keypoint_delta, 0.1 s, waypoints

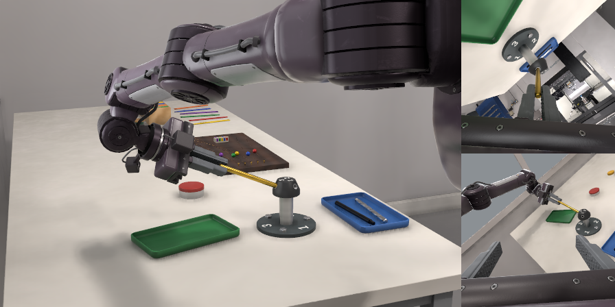R 376 166 977, -95 29 14, 26 42 87, 110. L -28 335 1139, 86 43 28, 9 -67 73, 9. Camera 477, -1 26 96, 100 2 0

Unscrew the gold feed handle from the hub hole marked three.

R500500499500500501500500501 L500498500492518497507484501
